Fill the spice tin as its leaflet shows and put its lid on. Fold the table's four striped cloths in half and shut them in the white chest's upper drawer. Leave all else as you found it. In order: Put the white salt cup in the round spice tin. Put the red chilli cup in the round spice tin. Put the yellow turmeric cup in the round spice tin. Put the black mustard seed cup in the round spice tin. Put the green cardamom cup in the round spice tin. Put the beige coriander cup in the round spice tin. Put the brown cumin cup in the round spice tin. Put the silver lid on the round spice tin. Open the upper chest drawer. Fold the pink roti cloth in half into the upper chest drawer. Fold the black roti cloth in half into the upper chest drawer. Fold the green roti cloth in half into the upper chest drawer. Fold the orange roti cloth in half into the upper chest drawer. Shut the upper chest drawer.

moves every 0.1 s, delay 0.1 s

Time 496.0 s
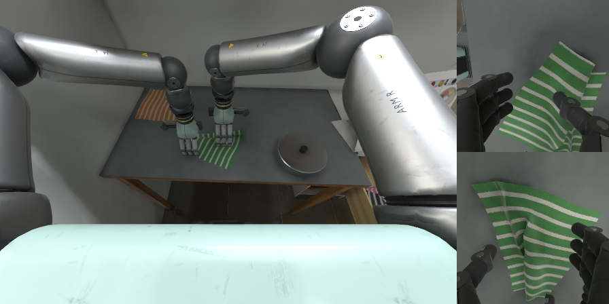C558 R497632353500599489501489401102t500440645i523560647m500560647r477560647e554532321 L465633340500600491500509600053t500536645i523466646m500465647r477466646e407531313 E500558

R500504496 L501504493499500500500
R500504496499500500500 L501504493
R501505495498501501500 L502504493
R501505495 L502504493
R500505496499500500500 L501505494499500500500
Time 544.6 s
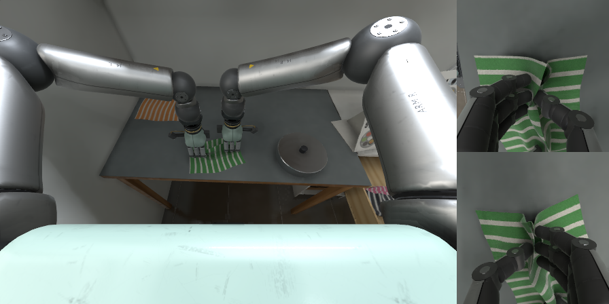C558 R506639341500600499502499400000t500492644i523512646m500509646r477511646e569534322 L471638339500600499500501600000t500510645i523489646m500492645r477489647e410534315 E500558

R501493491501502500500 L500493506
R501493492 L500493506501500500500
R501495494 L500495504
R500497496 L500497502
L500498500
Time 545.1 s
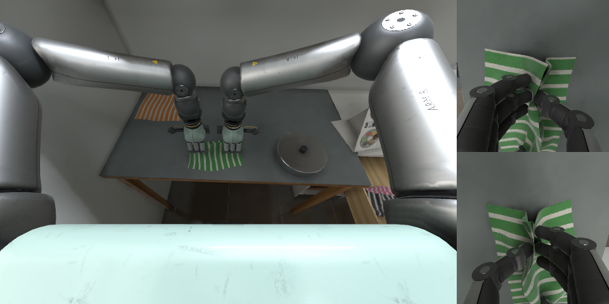C558 R506636339500600500500500400000t500492644i523512646m500509646r477511646e570532321 L471635342500600500500500600000t500510645i523489646m500492645r477489647e410532315 E500558

hold
hold
R501499498
hold
hold
hold
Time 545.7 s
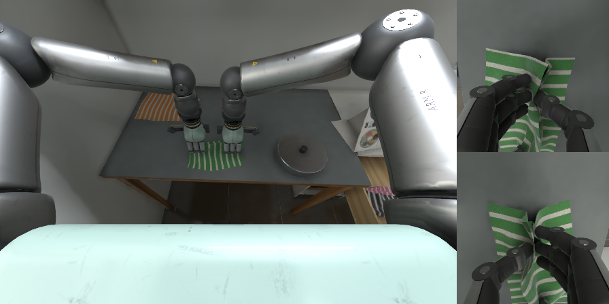C558 R506636339500600500501500400000t500492644i523512646m500509646r477511646e570532321 L471635342500600500500500600000t500510645i523489646m500492645r477489647e410532315 E500558

R500497499 L501498499
R500493499 L501493499501500500500
R500489499501500500500 L500488499
R501485499 L500485499501500500500
R501483499502500500500 L500483499501500500500
R500483499 L500482499502500500500
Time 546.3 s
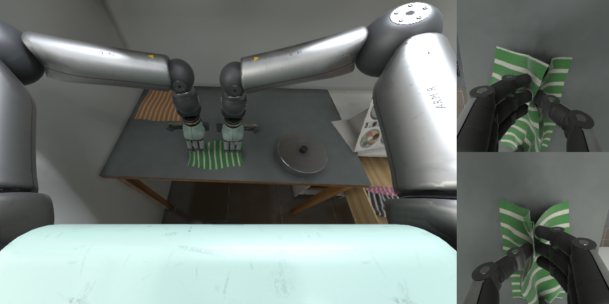C558 R506630339500600502501502400000t500492644i523512646m500509646r477511646e571528320 L471629342500600501500499600000t500510645i523489646m500492645r477489647e409529314 E500558

R500482499 L501482499e499488496
R500482498501500500500e500487496 L501482499501500500500
R501481498502500500500 L501482499502500501500
R504481500503500500500 L503481500
R507480501503500500500 L506480501503500500500
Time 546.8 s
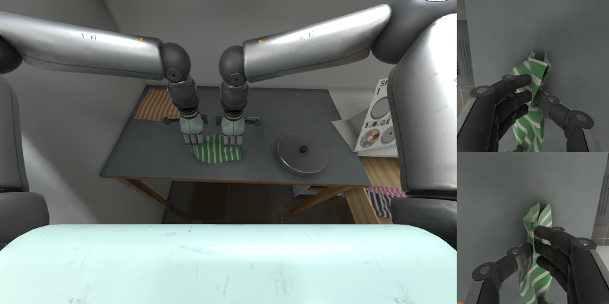C558 R506621339500600504501504400000t500492644i523512646m500509646r477511646e573521318 L472620342500600505500495600000t500510645i523489646m500492645r477489647e409522311 E500558

R512479503503500500500e511484492 L512479503504500500500e511479497
R517477504504500500500e513475488 L517478504505500500500e518475497
R522476505506500500500e517475486 L522476505505500500500e519480499
R524475506506500500500 L523475506506500500500
R523476506505500500500 L522476507506500500500
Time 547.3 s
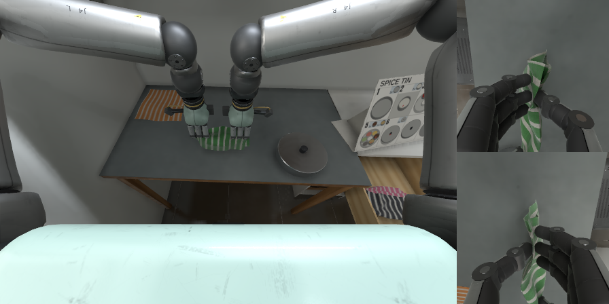C558 R515608342500599514500514401000t500492644i523512646m500509646r477511646e582510312 L481607345500599514499486599000t500510645i523489646m500492645r477489647e416512310 E500558

R522477506505500500500 L522477507506500500500
R522477506506500499500 L522477506505500500500e521484497
R522477505506500499500 L521477506505500500500e523477493
R519478504505500500500 L518479505505500500500e520480493
R516483503504501500500 L515483503505500500500
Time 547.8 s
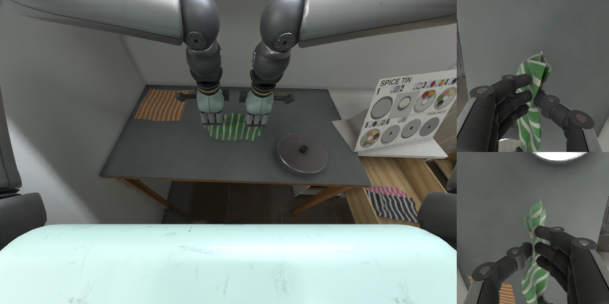C558 R526597346500597523501523403000t500492644i523512646m500509646r477511646e593504304 L491596349500597522500478597000t500510645i523489646m500492645r477489647e426502308 E500558

R510490503 L509490502
R503495501501500500500 L503495501
hold
R499499499
hold
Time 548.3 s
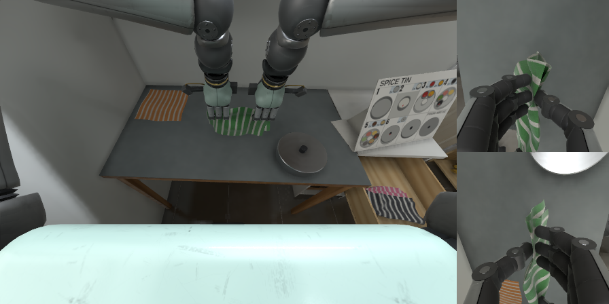C558 R530594347500597526500526403000t500492644i523512646m500509646r477511646e596504302 L495593350500597526500474597000t500510645i523489646m500492645r477489647e429500307 E500558

L500499499
hold
hold
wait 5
B499493500
B496481500
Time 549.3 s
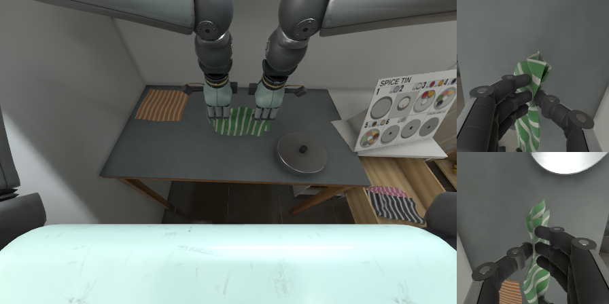C558 R530594347500597526500526403000t500492644i523512646m500509646r477511646e596504302 L495593350500597526500474597000t500510645i523489646m500492645r477489647e430500307 E500558

B494467500
B492455500
B490446499
B489441499
B489441500
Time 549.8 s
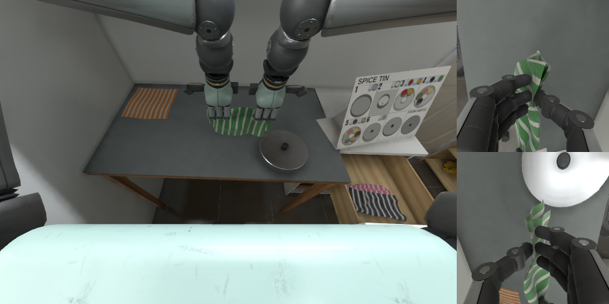C558 R530594347500597526500526403000t500492644i523512646m500509646r477511646e596504302 L495592350500597526500474597000t500510645i523489646m500492645r477489647e429500307 E500558

B489443500
B490448500
B492456499
B494467499
B496481500
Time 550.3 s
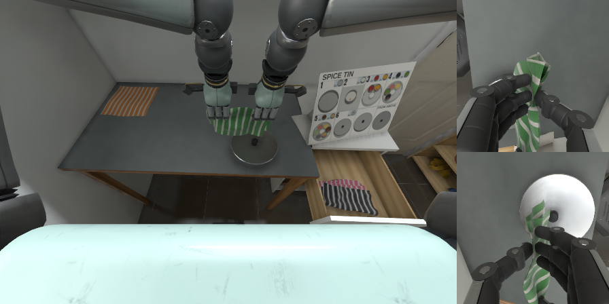C558 R529594347499597526500526403000t500492644i523512646m500509646r477511646e594504303 L494592350499597526500474597000t500510645i523489646m500492645r477489647e427501307 E500558

B498493500
B499495500
B499489500
B498479500
B496470500
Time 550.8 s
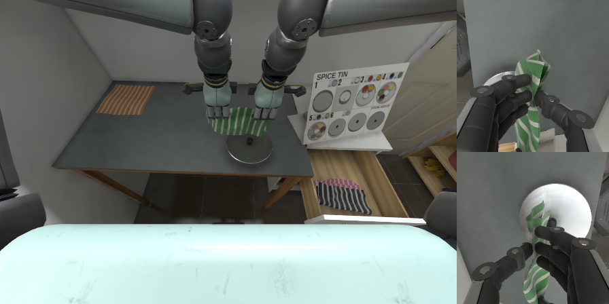C558 R530594347500597526500526403000t500492644i523512646m500509646r477511646e596504302 L495593350501597526499475597000t500510645i523489646m500492645r477489647e429500307 E500558

B495462500
B494455500
B494450500
B493445500
B493441500
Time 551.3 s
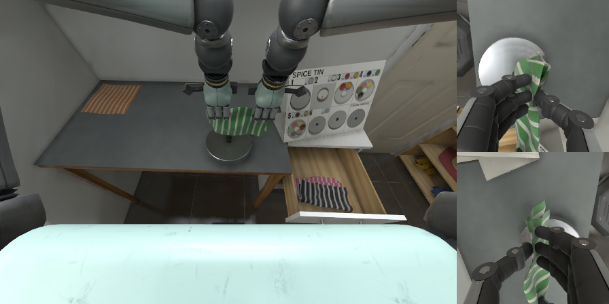C558 R530594347500597526500526403000t500492644i523512646m500509646r477511646e596504302 L495592350500597526500474597000t500510645i523489646m500492645r477489647e429500307 E500558

B492437500
B492434500
B491431500
B491430500
B491430500
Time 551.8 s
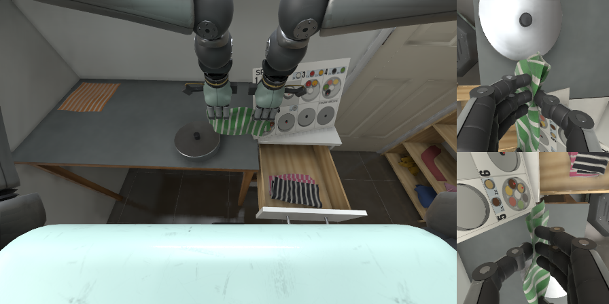C558 R530594347500597526500526403000t500492644i523512646m500509646r477511646e595504302 L495593350500597526500474597000t500510645i523489646m500492645r477489647e428500307 E500558

B492431500
B492433500
B492436500
B492439500
B493443500
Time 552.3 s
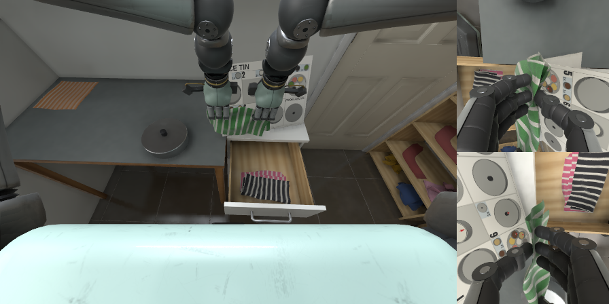C558 R530594347500597526500526403000t500492644i523512646m500509646r477511646e592504303 L495593350500597526500474597000t500510645i523489646m500492645r477489647e425500308 E500558

B494449500
B494455500
B495460500
B496468500
B497477500
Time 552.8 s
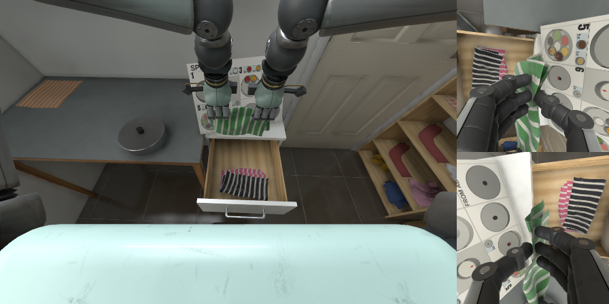C558 R529594347500597526500526403000t500492644i523512646m500509646r477511646e594504303 L494593350500597526500474597000t500510645i523489646m500492645r477489647e428501307 E500558

B498484500
B499492500
hold
hold
hold
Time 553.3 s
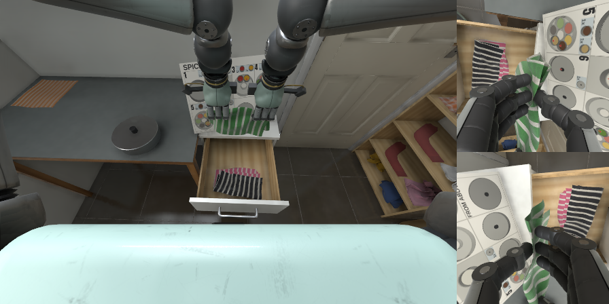C558 R529594347500597526500526403000t500492644i523512646m500509646r477511646e595504302 L494593350500597526500474597000t500510645i523489646m500492645r477489647e428501307 E500558

hold
hold
hold
hold
hold
R499502499 L499502499
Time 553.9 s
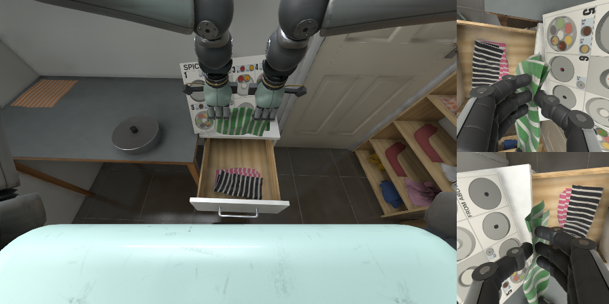C558 R530594347500597526500526403000t500492644i523512646m500509646r477511646e596504302 L495593350500597526500474597000t500510645i523489646m500492645r477489647e429500307 E500558

R500506498e497498500 L500506498
R501515498 L500515497
R501524497501501500500 L500524497501501500500
R501532497 L501532497
R501534497 L501535497
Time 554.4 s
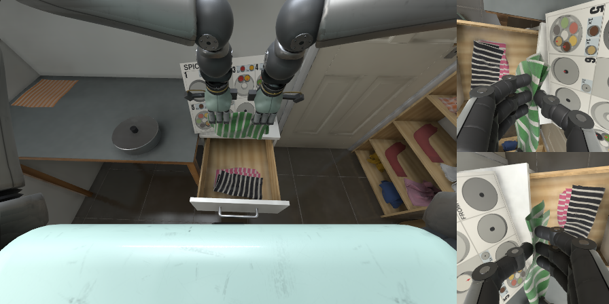C558 R530602346500596526499526404000t500492644i523512646m500509646r477511646e595507305 L495601349500596526500474596000t500510645i523489646m500492645r477489647e430506311 E500558

R501535496501500501500 L501536496501501500500
R501535496e497519511 L501535496e508518510
R501535497501501500500e495518511 L501534496501501501500
R501534497501501500500 L500534497
R501534499 L500534498501500500500
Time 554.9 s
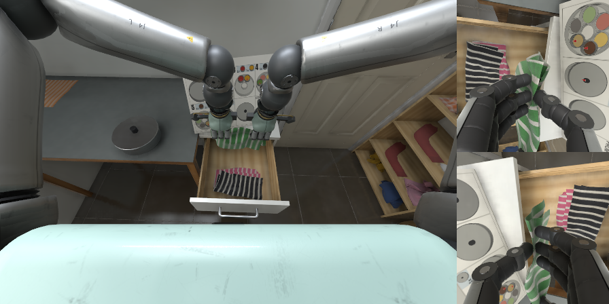C558 R531621345500596527498527404000t500492644i523512646m500509646r477511646e593518311 L496620348499596527502473596000t500510645i523489646m500492645r477489647e434516316 E500558

R500534500502500500500 L501535499502500499500
R500535500 L500536500502500500500
R500535500502500500500 L500535500502500500500
R501532502502500500500e495521508 L500531501502500500500
R501529502502500500500e494520507 L500529502502500500500
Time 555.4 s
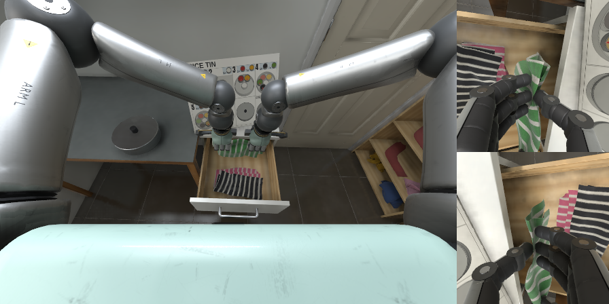C558 R531641345500596530498530405000t500492644i523512646m500509646r477511646e591530316 L496640348499595530502470595000t500510645i523489646m500492645r477489647e438529321 E500558

R500526503503500500500e494518506 L500526503503500500500
R500523505503500500500e497517504 L500523504503500500500
R500521507503500500500e500521503 L500521506503501499500
R500520506503500500500e502523502 L500520506503501499500
R500519506503500500500e504525501 L500519505503500500500e502520502
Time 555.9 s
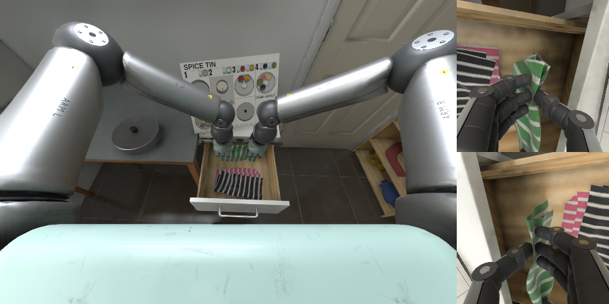C558 R531656349500594535498535406000t500492644i523512646m500509646r477511646e590541318 L496655352500594535502465594000t500510645i523489646m500492645r477489647e440539323 E500558

R500518504503500500500e506526499 L500518504503500500500e498524501
R500517501 L500517501e499522502
R500514499 L500514499
R500512497 L500512497
R500511496 L500511496
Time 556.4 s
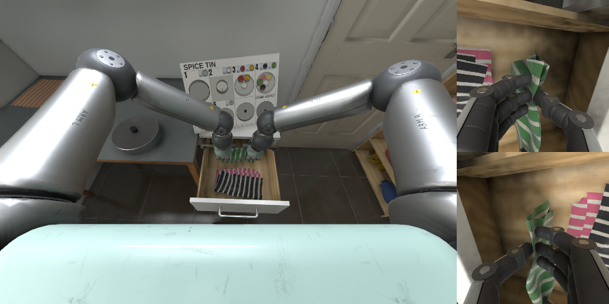C558 R531664350500593537498537407000t500492644i523512646m500509646r477511646e590550318 L496663353499593537502463593000t500510645i523489646m500492645r477489647e441548323 E500558

R499509492499500500500 L500510492499500500500
R499508488498500500500 L499508488497500500500
R499506485497500500500 L499506485496500500500
R500506483496500500500 L499505483496500500500
R500506483495500500500 L499505482496500500500
